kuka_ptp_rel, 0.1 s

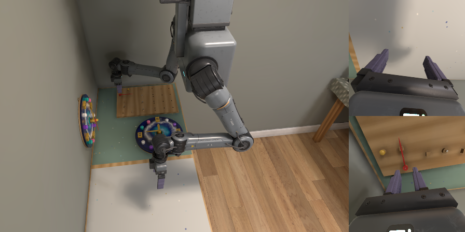R joints 7 4 26 84 5 -92 -30, 433 -446 80, 0 0 -100, 1 100 0, 33. L joints -37 10 6 135 11 -94 -6, 246 348 171, 9 18 -98, -8 98 18, 94. Torso joints 774. Base. Camera 296 986 1233, -13 -69 -71, -99 15 3

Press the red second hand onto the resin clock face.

R: PTP_REL {A1 0.28, A2 0.12, A3 0.22, A4 -1.15, A5 -0.13, A6 0.88, A7 -0.10}
L: PTP_REL {A1 0.06, A2 0.05, A3 -0.10, A4 -0.03, A5 -0.01, A6 -0.01, A7 0.11}
